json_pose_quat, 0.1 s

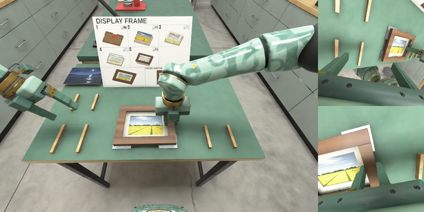R 426 -46 38, -3 -2 -100, 1 -100 2, 27. L 409 312 132, 2 -50 -87, 0 -87 50, 110. Base. Head 0 52. Camera 145 0 498, 61 0 -79, 0 -100 0
{"right": {"position": [0.426, -0.046, 0.038], "rotation": [0.010, 1.000, 0.004, -0.013], "gripper": 0.027}, "left": {"position": [0.409, 0.312, 0.132], "rotation": [0.257, 0.966, 0.002, 0.009], "gripper": 0.110}, "base": [0.000, 0.000, 0.000], "head": [0.000, 0.908]}

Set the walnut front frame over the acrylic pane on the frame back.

{"right": {"position": [0.427, -0.046, 0.032], "rotation": [-0.001, 1.000, 0.004, -0.002], "gripper": 0.000}, "left": {"position": [0.408, 0.312, 0.132]}, "head": [0.002, 0.907]}
